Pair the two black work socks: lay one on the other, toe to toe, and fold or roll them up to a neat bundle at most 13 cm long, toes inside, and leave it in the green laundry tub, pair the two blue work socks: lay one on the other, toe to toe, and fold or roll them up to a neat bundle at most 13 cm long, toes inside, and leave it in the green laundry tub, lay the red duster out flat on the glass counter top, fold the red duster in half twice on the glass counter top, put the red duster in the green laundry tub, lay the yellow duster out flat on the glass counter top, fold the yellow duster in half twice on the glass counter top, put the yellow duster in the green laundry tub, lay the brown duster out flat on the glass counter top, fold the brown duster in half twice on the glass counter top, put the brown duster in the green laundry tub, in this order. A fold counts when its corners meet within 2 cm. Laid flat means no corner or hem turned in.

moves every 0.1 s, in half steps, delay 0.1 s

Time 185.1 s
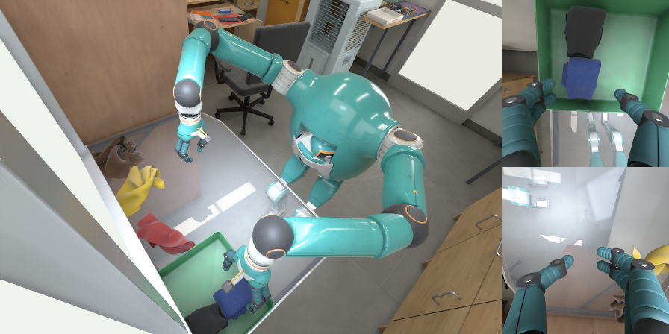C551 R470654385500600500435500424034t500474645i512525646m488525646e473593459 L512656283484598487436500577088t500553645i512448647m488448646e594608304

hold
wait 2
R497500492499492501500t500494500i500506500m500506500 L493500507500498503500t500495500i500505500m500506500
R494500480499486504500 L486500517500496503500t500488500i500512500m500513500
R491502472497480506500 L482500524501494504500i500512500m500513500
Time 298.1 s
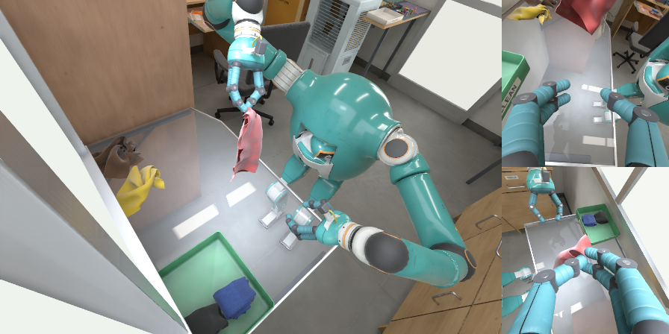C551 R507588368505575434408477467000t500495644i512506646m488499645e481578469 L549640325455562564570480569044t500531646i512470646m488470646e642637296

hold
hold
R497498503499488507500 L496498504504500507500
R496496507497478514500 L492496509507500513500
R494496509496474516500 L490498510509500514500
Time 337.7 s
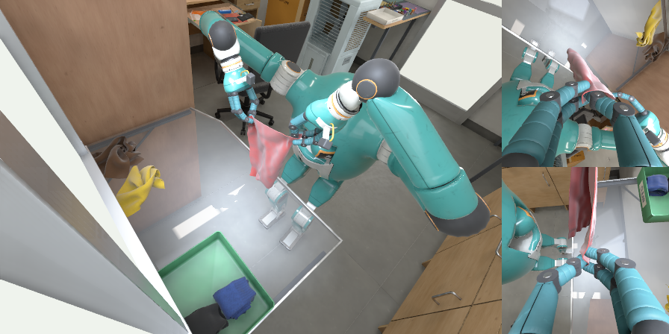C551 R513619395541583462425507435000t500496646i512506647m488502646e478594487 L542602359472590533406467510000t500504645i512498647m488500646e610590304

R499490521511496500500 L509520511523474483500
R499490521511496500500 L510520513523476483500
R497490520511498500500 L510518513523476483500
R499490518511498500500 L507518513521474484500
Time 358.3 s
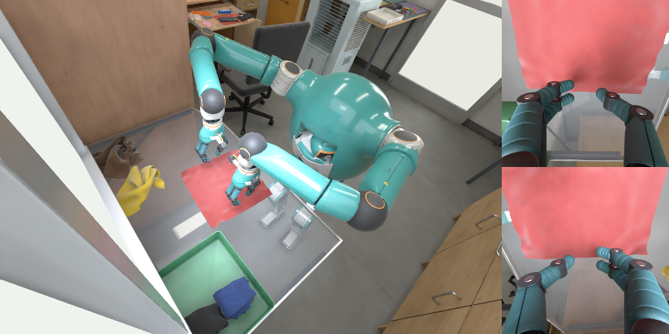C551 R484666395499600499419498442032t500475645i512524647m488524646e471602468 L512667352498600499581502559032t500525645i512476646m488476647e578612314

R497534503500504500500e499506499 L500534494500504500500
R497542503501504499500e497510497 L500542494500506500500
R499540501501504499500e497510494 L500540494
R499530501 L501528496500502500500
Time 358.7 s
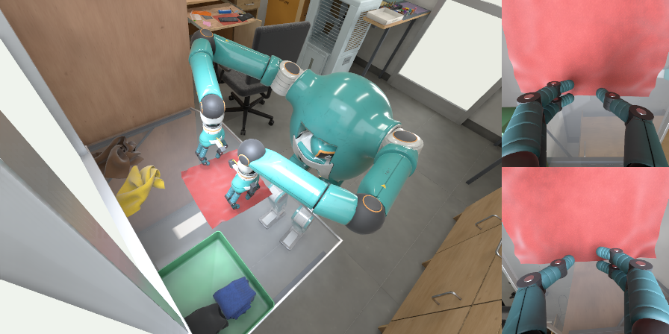C551 R484673395499600500417499444032t500475645i512524647m488524646e470604467 L512674351498600499583502556032t500525645i512476646m488476647e578617313

R500516500 L501518499
R500512500 L500512500
R500512500 L500512500
L500508500
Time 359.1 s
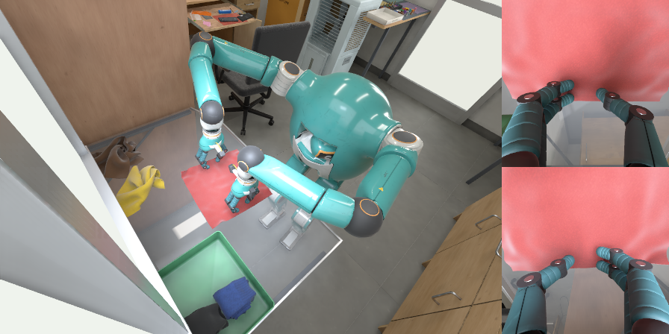C551 R484677395499600500417499444032t500475645i512524647m488524646e470605467 L513678351498600499583502556032t500525645i512476646m488476647e578618313

hold
Rt500499500 Lt500501500
Rt500499501
Rt500503500i500496500m500497500 Lt500497500i500504500m500504500
Rt500504500i500495500m500496500 Lt500496500
R500504500t500504500 Li500504500m500504500
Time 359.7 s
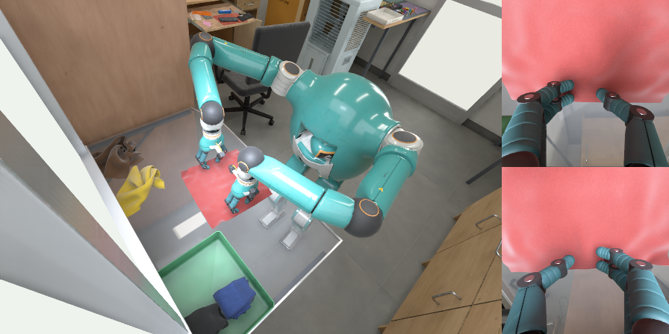C551 R484677395499600500417499444028t500477645i512522646m488522646e470605467 L513678351498600499583502556029t500524645i512477646m488478646e578619313

Rt500504500i500495500m500496500 L499504501t500496500i500504500m500504500
Rt500504500i500496500m500496500 Lt500496500i500504500
Rt500504500i500496500 L500504500i500504501m500503501
Rt500504500i500496500m500496500 Lt500496501i500504501m500503501
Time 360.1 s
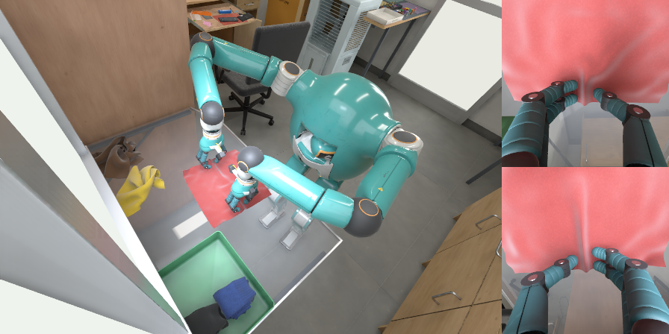C551 R484677395499600500417499444019t500481645i512517646m488518646e470605466 L512678351498600499583502556021t500519645i512481646m488482646e578619313

Rt500504501i500496501 Lt500496500i500505500m500504500
R500504500t500503501i500496501m500497501 Lt500496500i500505500m500504500
Rt500504500i500495500m500497500 Lt500495500i500506500m500504500
Rt500505500i500495500m500496500 Li500505500m500504500
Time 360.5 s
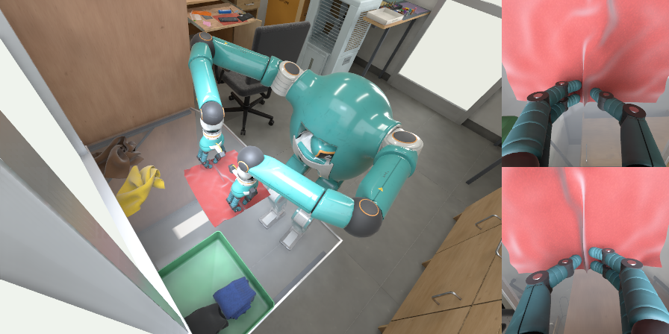C551 R484677395499600500417499444010t500486645i512512647m488514646e470605466 L513678351498600499583502556012t500515645i512487647m488486646e578619313

Rt500505500i500495500m500496500 Lt500496500i500505500m500504500
Rt500504500i500495500m500496500 Lt500495500i500505500m500504500
Rt500505500i500495500m500496500 Li500505500m500504500
Rt500505500i500495500m500496500 Lt500495500i500505500m500504500
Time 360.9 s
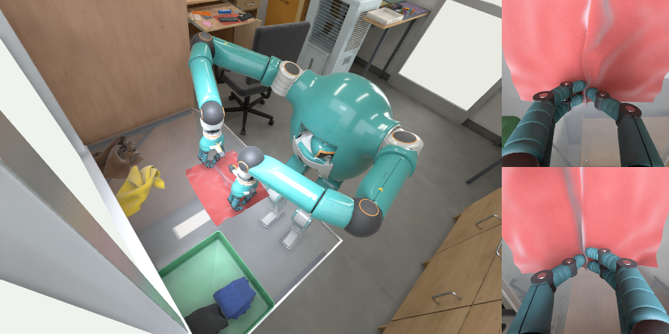C551 R484677395499600500417499444000t500491645i512507647m488510646e470605466 L513678351498600499583502556002t500510645i512493647m488490646e578619313

Rt500500499i500494500m500496501 Lt500495500i500505500m500504500
Rt500500499i500499499m500495500 Lt500494500i500505500m500504501
Ri500499499m500494500 Lt500499499m500505500
Ri500497499m500498499 Li500502499m500507500
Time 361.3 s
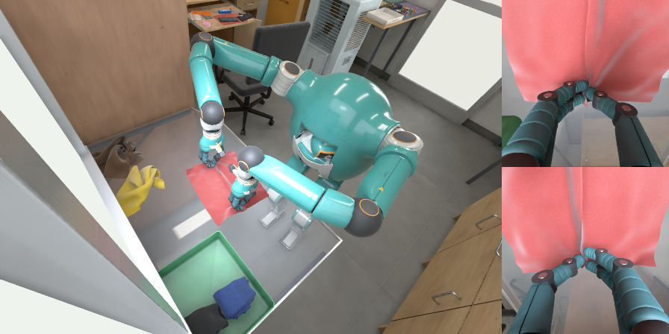C551 R484677395499600499417499444000t500490646i512505647m488505647e470605466 L513678351498600499583502556000t500508647i512496648m488493648e578618313

Rt500510495i500490496m500493496 Lt500491496i500507497m500505497
Rt500519491i500484493m500487493 Lt500481492i500513494m500510495
Rt500524487i500480490m500483491 Lt500474486i500519490m500516491
Rm500483491 Lt500473485i500520489m500518490
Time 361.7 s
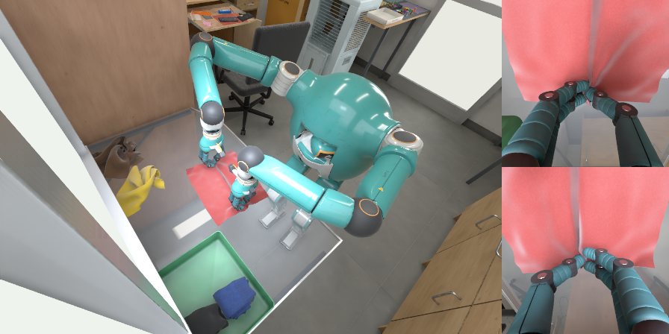C551 R484677395499600500417499444000t500491645i512504647m488504646e470605466 L513678351498600499583502556000t500508646i512497647m488495647e578618313

hold
hold
R500504500 L500506500
hold
hold
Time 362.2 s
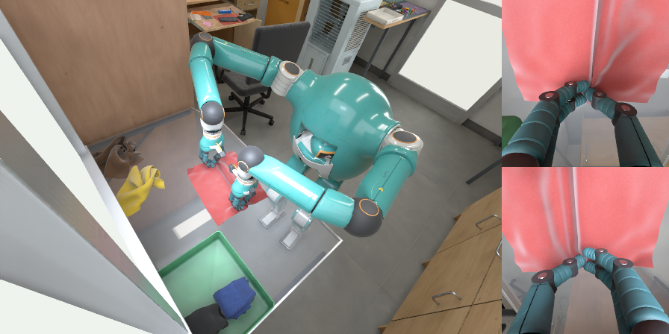C551 R484677395499600500417499444000t500492645i512504647m488504646e470605466 L513678351498600499583502556000t500507646i512497647m488496647e578618313

R500504500
L499504501
hold
R501504499
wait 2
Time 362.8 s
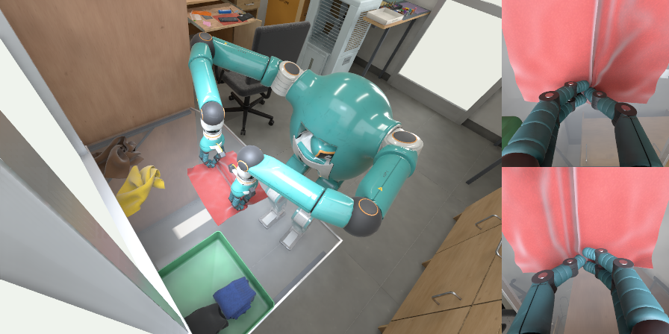C551 R484677394499600500417499444000t500492645i512504647m488503646e470605466 L512678351498600499583502556000t500507646i512497647m488496647e578618314

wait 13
R503484503501500499500 L504484504503500497500
R507464504501500496500 L510464507504500496500
R513452507503498494500 L514452508504498496500
R516452510503498494500 L518454513506498494500
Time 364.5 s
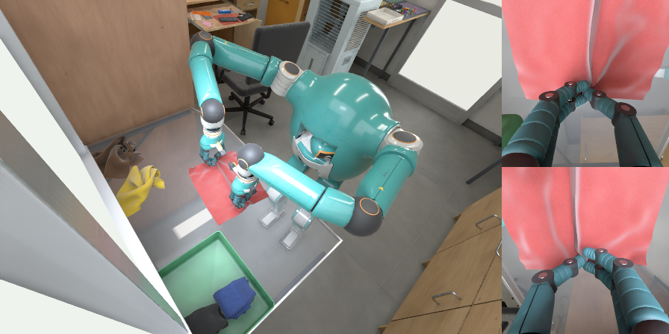C551 R485674395500600500417501444000t500492645i512504647m488503646e470604467 L513674352500600501583500556000t500506646i512497647m488496646e578617314

R517456514504498493500 L521456515506498494500
R520456517504498493500 L526456517506498494500
R524456518506498491500 L530456521507498493500
R528456520506498491500 L533456524507496493500
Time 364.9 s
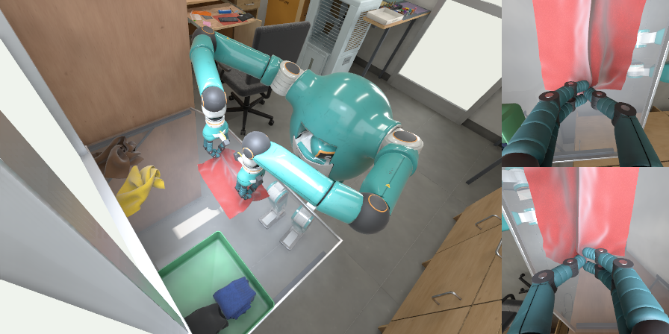C551 R489664398505600503418506443000t500492645i512504647m488503646e472601469 L518664356503600505582495557000t500506646i512497647m488496646e579612313

R528458520506498491500 L533456524507496493500
R528458523504498490500 L534458523507498493500
R530460521504496490500 L535462524507498493500
R531464523506496491500e509480511 L535464527507496493500e513480499
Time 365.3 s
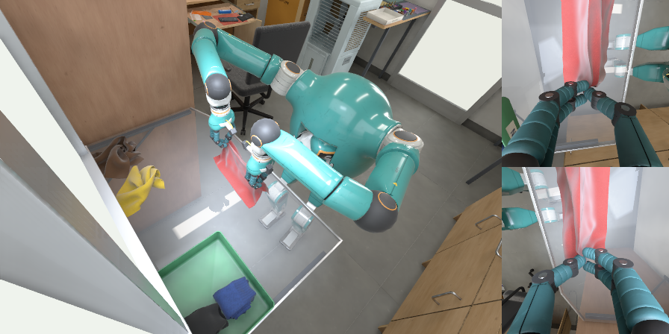C551 R495654402511599506420513442000t500492645i512504647m488503646e473598471 L525655361508599510580488558000t500506646i512497647m488496646e581608312

R534468525504498490500e507486513 L537468528508496491500e508482494
R537472528506498489500e506492514 L541472530510498490500e510490496
R538478530507498487500e504494513 L544478532513498490500e510496493
R538480530507498487500 L544480532513498490500
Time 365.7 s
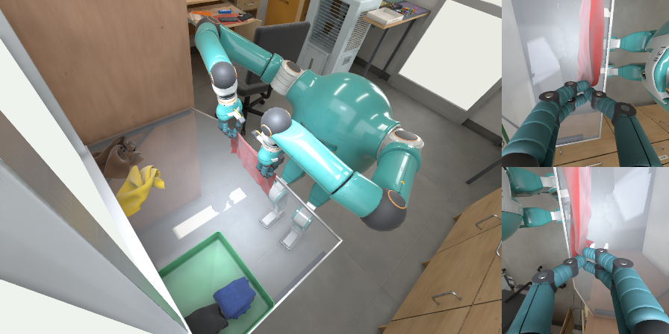C551 R503647408518598510422520440000t500492645i512504647m488503646e474595474 L534648367513598516578480559000t500506646i512497647m488496646e583605311

R540482531506498486500 L544482532510498490500
R540484531506498486500 L545484534510498490500
R540486531507496487500 L545486534511496489500
R538490530507496487500 L543492531511496489500
